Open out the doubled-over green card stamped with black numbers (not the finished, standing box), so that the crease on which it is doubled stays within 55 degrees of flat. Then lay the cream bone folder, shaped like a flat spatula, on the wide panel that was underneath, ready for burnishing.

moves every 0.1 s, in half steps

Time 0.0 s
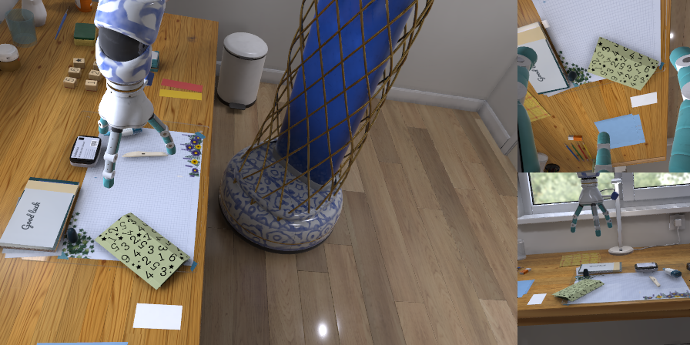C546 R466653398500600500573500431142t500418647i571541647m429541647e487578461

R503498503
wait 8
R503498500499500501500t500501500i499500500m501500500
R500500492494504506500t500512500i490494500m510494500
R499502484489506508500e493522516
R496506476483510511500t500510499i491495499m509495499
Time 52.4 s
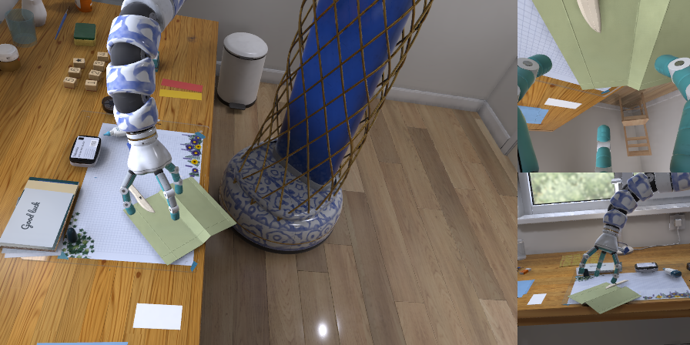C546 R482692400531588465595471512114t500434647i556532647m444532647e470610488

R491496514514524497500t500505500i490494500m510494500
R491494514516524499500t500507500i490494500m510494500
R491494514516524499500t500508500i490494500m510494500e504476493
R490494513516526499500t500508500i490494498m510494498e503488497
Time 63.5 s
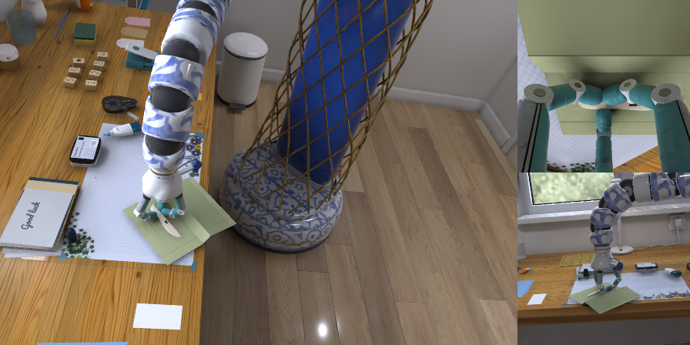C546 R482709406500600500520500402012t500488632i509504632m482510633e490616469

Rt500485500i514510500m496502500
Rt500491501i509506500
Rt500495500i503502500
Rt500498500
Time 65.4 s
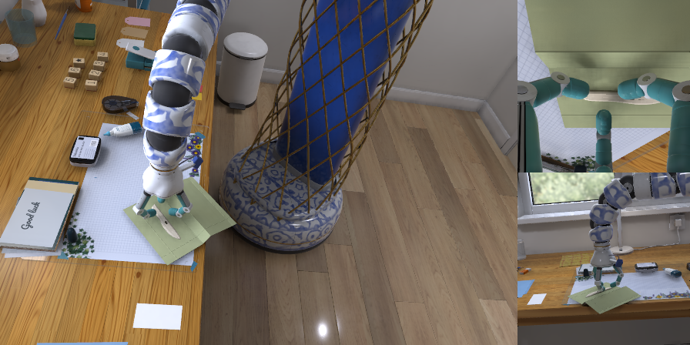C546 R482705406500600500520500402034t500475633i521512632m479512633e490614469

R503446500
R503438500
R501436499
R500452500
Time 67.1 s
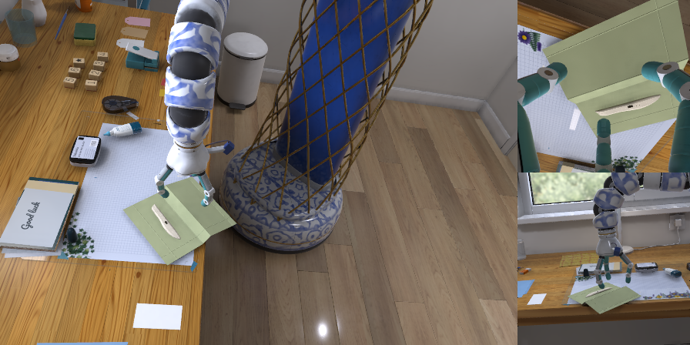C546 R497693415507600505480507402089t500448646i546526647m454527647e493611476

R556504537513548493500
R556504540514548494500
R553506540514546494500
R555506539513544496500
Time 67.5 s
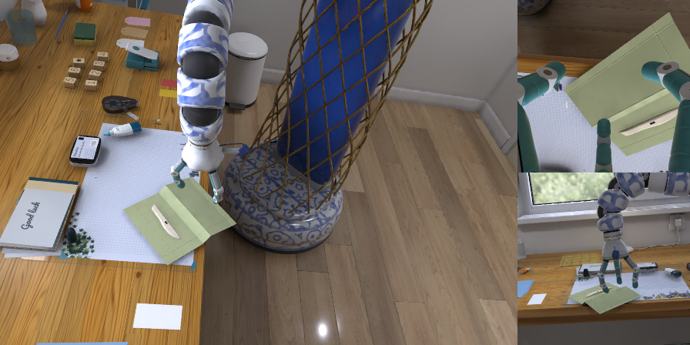C546 R505694421512599510455514412090t500447647i546526647m454527647e496615479

R545506534511540497500
R541504527510534499500
R534506523510528499500e486440497
R531508523510524499500
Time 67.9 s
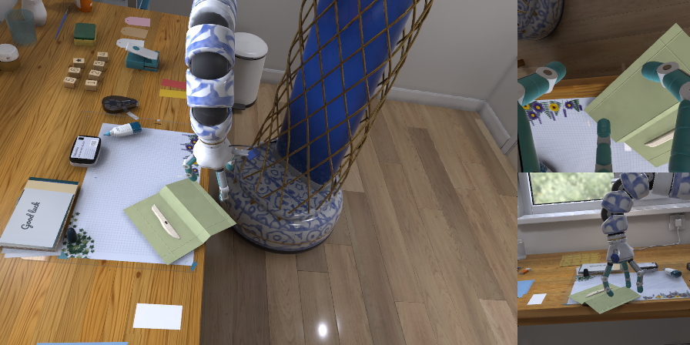C546 R512695426515598513441519421090t500447647i546526647m454527647e498618482

R528510523510520499500
R522510526510524499500
R520508523507524499500e517366466
R517504520507520499500e529372461
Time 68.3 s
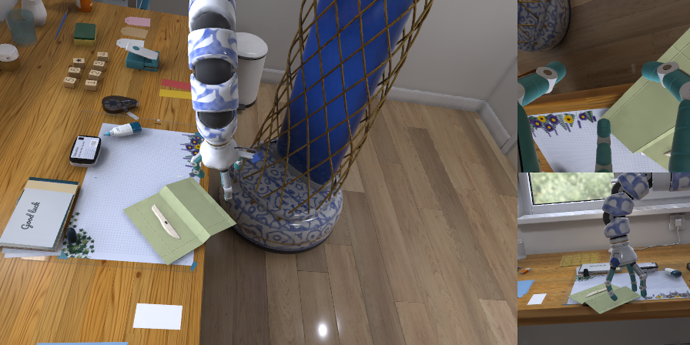C546 R516697429517597516434523429090t500447647i546527647m454527647e496610481

R514500514504518499500e537372458
R506498514504522501500e540386464
Re534406472
hold
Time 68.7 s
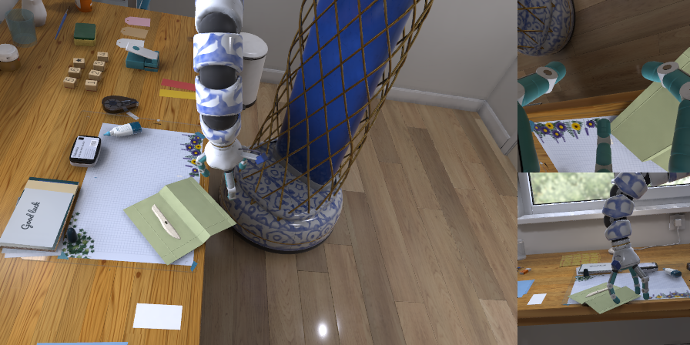C546 R518698431518597517431525433090t500447647i546527647m454527647e500598477

R493492501499514501500
hold
hold
hold
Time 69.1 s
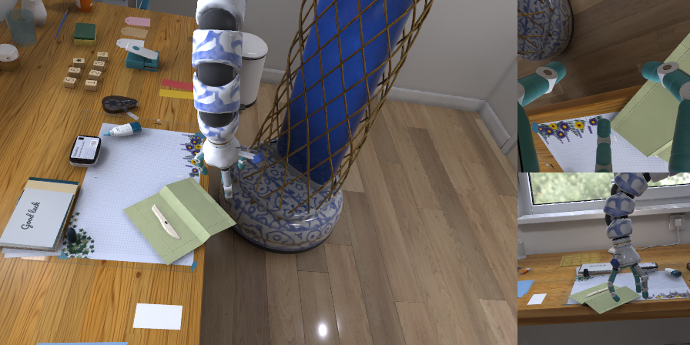C546 R517697431519597516427525436090t500447647i546527647m454527647e502593476

R501510501e497512497
R501524501e490530501
R500532500501498501500e489540500
R499530499e487542498
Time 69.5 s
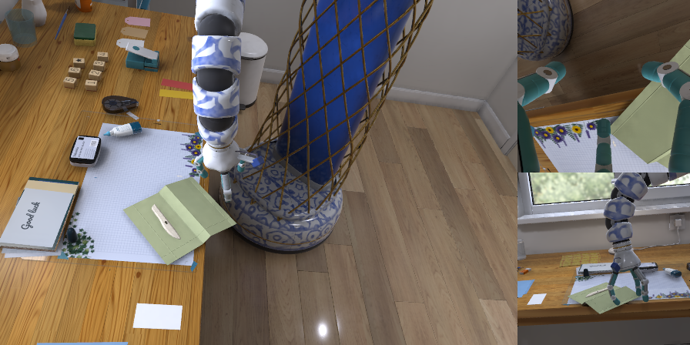C546 R517700431518597516428525435090t500447647i546527647m454527647e501596476

R496524496e487536501
R493518496e486532500
R487510490e486520497
R485502487e487512490
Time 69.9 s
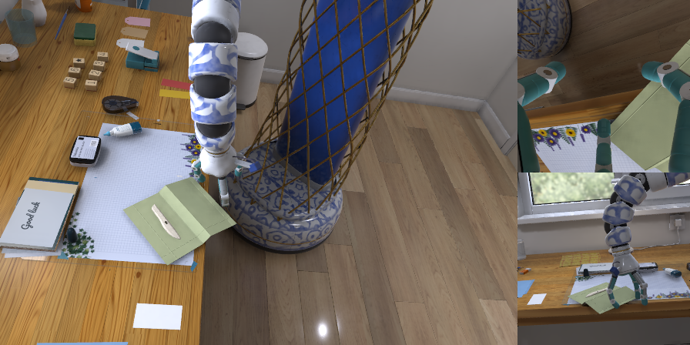C546 R515703430518597517428524435090t500447647i546527647m454527647e499601476

R483500480e489506486
R483498477e490506482
R482498473e490506479
R482498473e489512480
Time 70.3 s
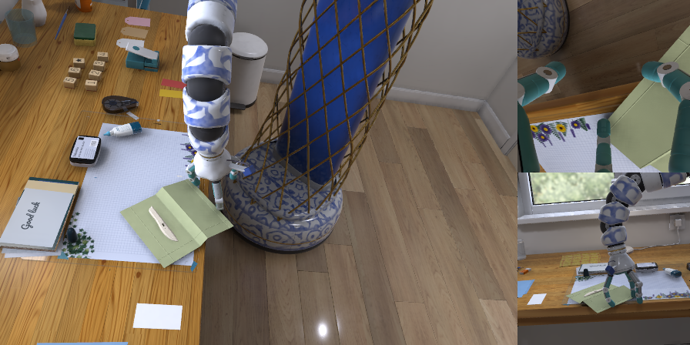C546 R512703426518597517428525435090t500447647i546527647m454526647e497603473

R483498472e492512477
R482498473
R480500472
R482500473
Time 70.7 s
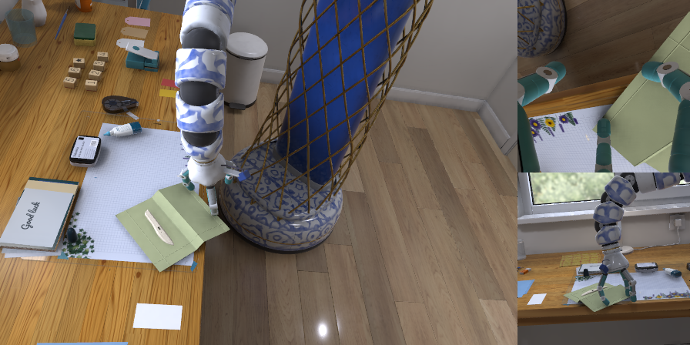C546 R509703421518597517428525435090t500447647i546526647m454527647e496604470

R482500473499502501500
R483500474
R487500482
R493500490
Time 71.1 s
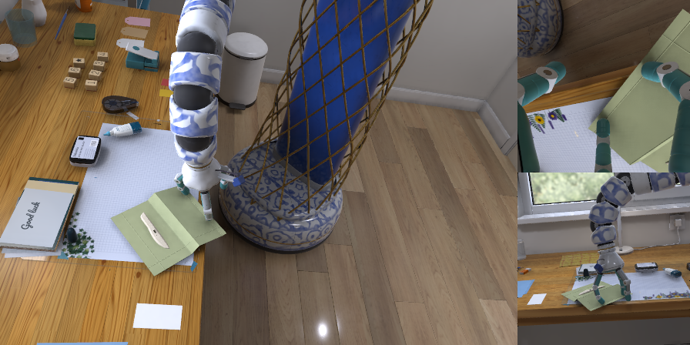C546 R506703417518597516427524436090t500447647i546526647m454526647e495606467

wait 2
Rm500502500
hold
R501490501i500502500
R501476501
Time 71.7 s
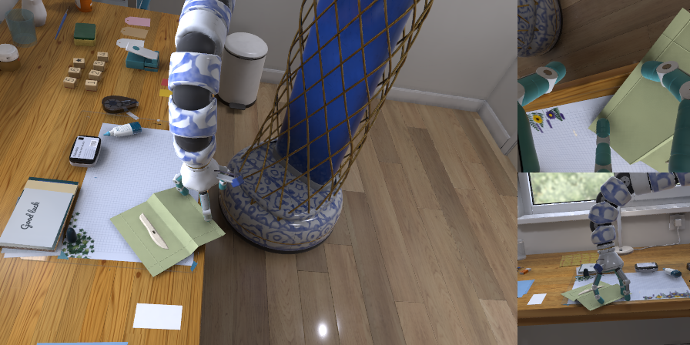C546 R506703417518597516427524436090t500447647i546526647m454526647e495607466

R496456504
R484436510
R464428521i500499500
R443430534m500499500
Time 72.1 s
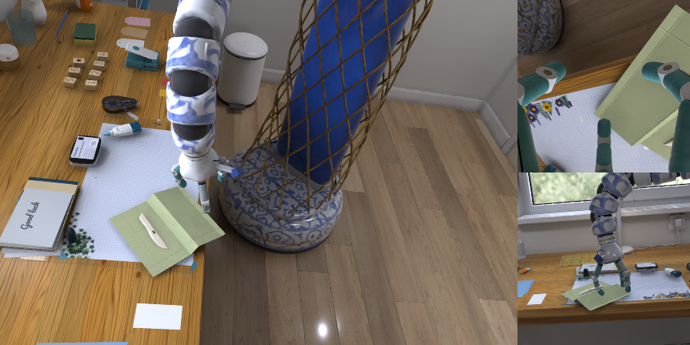C546 R504695418517597516427524436090t500447647i546527647m454527647e493600469

R425434543
R413436549
R412436550
R411438552
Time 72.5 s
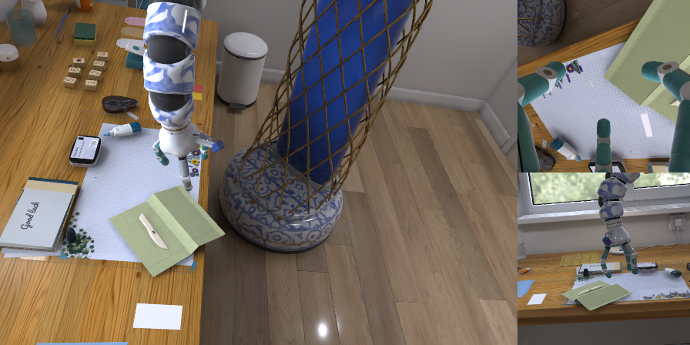C546 R491685425517597515427523436090t500447647i546526647m454526647e484592476

R426448545
R453466529
hold
hold
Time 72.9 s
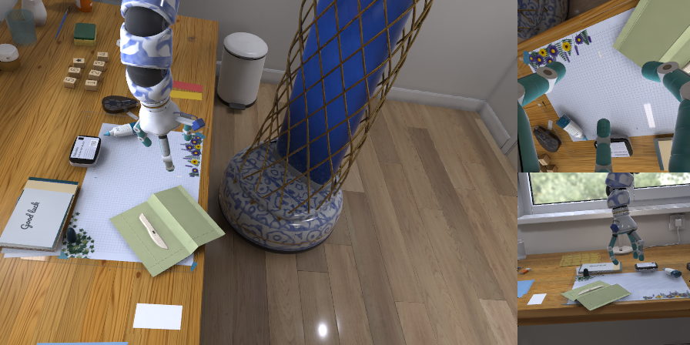C546 R481678431518597516427524436090t500447647i546526647m454526647e477588482

hold
hold
hold
hold
